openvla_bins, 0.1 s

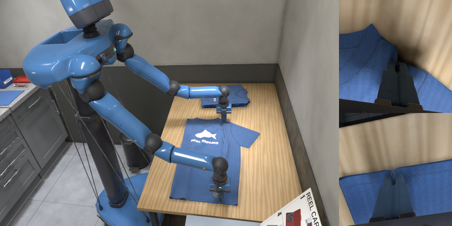R 246 410 1257, 12 82 56, -97 -1 23, 4. L 366 50 1749, 12 82 56, 97 1 -22, 5. Base. Camera 1096, -11 -82 -57

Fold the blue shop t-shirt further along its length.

126 125 126 128 129 126 0 126 125 127 128 129 127 19 128 128 128
